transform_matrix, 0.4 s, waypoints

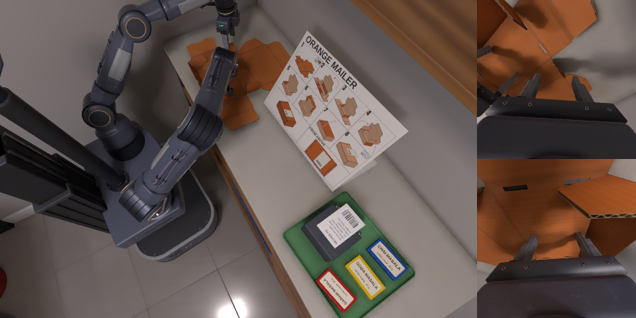R 515 104 18, 6 42 -91, -99 13 0, 80. L 628 203 96, 0 0 -100, 77 64 0, 63. Base. Camera 240 -570 865, 17 37 -91, 84 -53 -6
right matrix: -0.116 -0.992 0.056 0.515 -0.898 0.129 0.420 0.104 -0.424 -0.002 -0.906 0.018; gripper: 0.080
left matrix: -0.644 0.765 -0.003 0.628 0.765 0.644 -0.001 0.203 0.001 -0.003 -1.000 0.096; gripper: 0.063
base: 0.000 0.000 0.000

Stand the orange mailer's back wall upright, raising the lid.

right matrix: -0.116 -0.992 0.054 0.514 -0.899 0.128 0.419 0.104 -0.422 0.000 -0.906 0.002
left matrix: -0.210 0.978 0.002 0.629 0.978 0.210 0.000 0.207 -0.001 0.002 -1.000 0.091; gripper: 0.074
